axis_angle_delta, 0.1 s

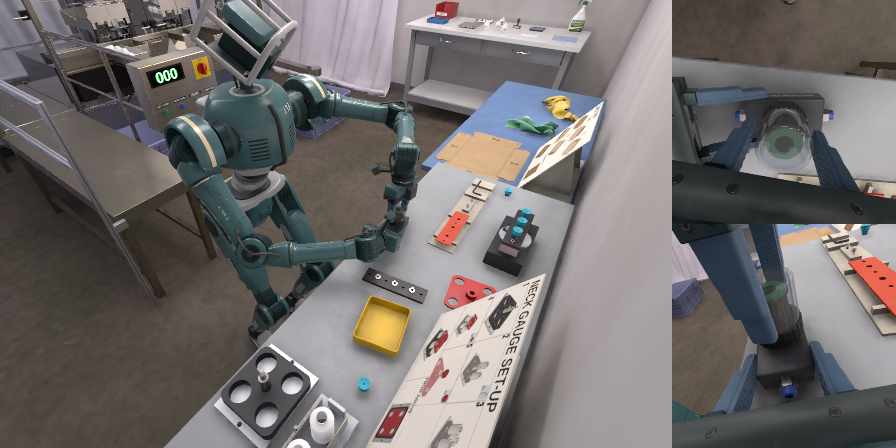R 476 139 24, -17 90 -41, 98 18 0, 56. L 470 173 72, 0 0 -100, 5 100 0, 60. Base. Camera 869 -592 754, -49 57 -65, 76 65 0

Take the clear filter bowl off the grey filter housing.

right position: 0.0 0.0 0.0; rotation: 0.16 -0.31 0.94 0.1; gripper: 4.0
left position: 0.0 0.0 0.0; rotation: 0.02 -0.03 -1.00 6.0
base: 0.0 0.0 0.0
